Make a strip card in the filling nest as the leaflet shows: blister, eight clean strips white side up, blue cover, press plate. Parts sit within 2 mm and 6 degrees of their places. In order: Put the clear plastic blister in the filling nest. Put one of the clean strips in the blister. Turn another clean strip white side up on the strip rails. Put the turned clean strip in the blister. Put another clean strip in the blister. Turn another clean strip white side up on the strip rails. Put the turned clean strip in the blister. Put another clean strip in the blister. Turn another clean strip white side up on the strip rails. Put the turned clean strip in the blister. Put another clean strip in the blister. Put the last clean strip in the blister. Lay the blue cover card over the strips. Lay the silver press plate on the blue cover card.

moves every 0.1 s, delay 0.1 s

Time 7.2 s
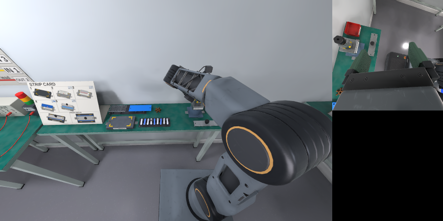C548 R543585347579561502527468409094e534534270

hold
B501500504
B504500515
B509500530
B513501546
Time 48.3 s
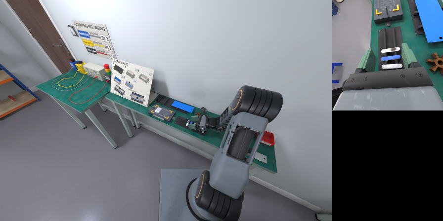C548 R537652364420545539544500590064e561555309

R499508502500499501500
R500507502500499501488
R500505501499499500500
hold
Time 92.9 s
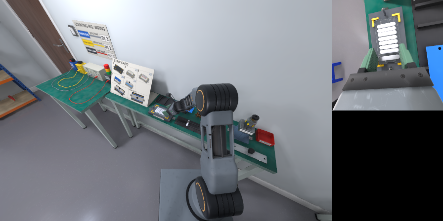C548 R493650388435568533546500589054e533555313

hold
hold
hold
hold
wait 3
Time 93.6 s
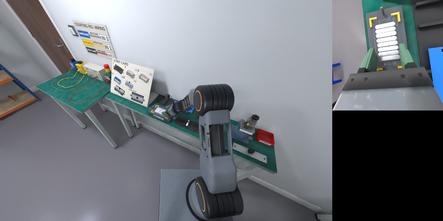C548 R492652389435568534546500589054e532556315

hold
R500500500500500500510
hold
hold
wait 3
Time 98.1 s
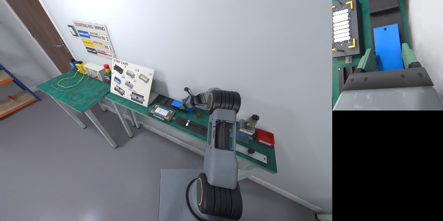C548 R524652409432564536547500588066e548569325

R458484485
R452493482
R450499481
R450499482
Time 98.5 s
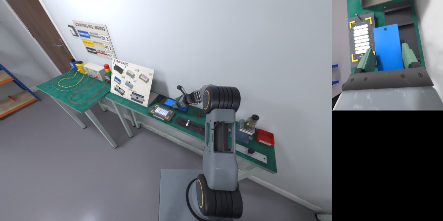C548 R508645403432564536547500588066e540561319

R454501483
R459503485
R469505488
R478505491
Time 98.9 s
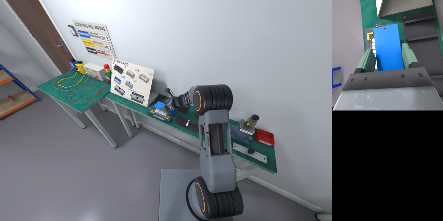C548 R489646396432564536547500588066e531557316

R488503495
hold
hold
hold
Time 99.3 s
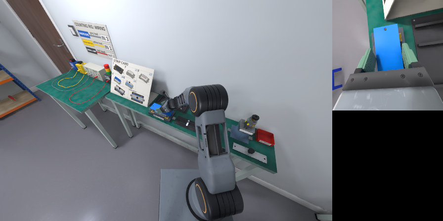C548 R482647394432564536547500588066e528557316

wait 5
R500501500
R500503500
R500506500
R500509500
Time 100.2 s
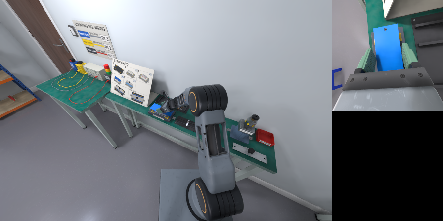C548 R482648394432564536547500588066e528558316

R500511500
R500510500
R500506500500500499500
hold
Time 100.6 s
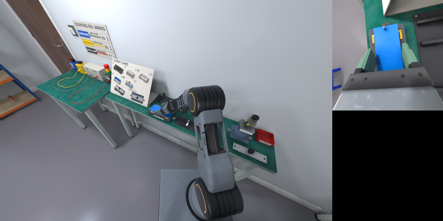C548 R482652394432564536547500588066e528560318

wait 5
R500500500500500500512
hold
hold
hold
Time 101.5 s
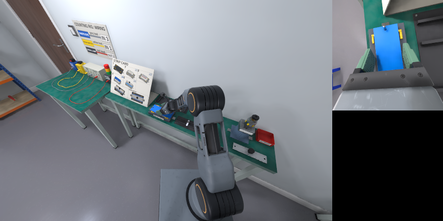C548 R482652394432564536547500588073e528560318

hold
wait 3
R504491498500504500474
R511482494500508500500
R526479484499511500500
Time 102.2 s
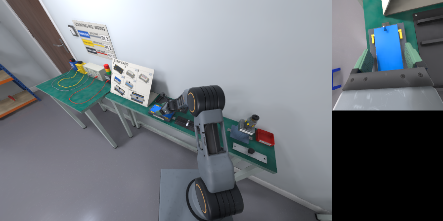C548 R483651394433564537548500588078e528559317

R542485475499512499500
R552491469499512499500
R556497466499510500500
R557500465499509500500
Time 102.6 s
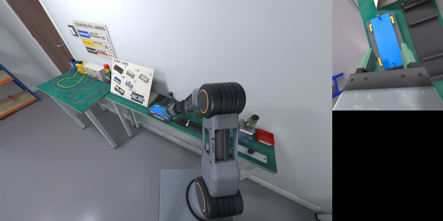C548 R498644385440565547562500578056e534548306

R558501464499509500500
R558501464499509499500
R558501464499509499500
R558501464499510499500
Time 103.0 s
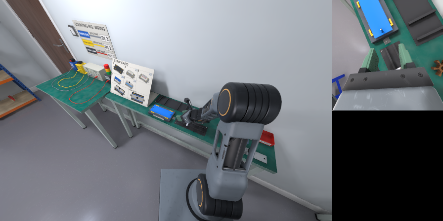C548 R522644370447565554572501569052e543542296

R557500464500510500500
R558500465500509500500
R558500465499509500500
R558501465499509499500
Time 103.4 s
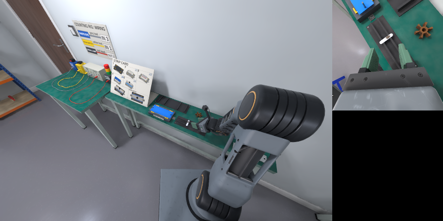C548 R547644356456565561581500559052e550539286

R558501464499509499500
R558501464499509499500
R558501465499510500500
R558501465499510500500
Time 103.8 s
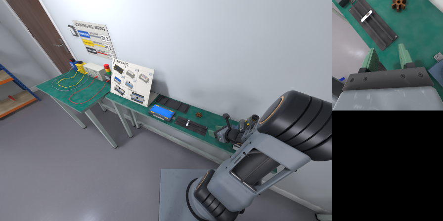C548 R574644339466566566589500546052e560539277

R559501464499510499500
R559500464499509499500
R558501465499509499500
R556502467499509500500
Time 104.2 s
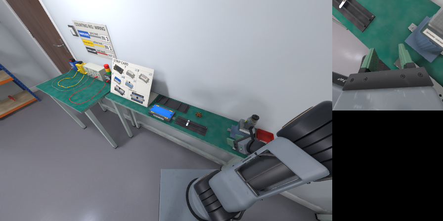C548 R595644326474567570594500535052e566540273

R550503470499509500500
R540503476499508499500
R528503483499506499500
R515503491
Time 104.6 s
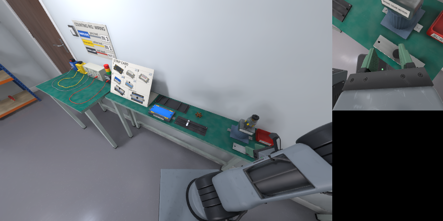C548 R615645314483568572597500523052e575543268

R506502497500501500500
hold
hold
hold
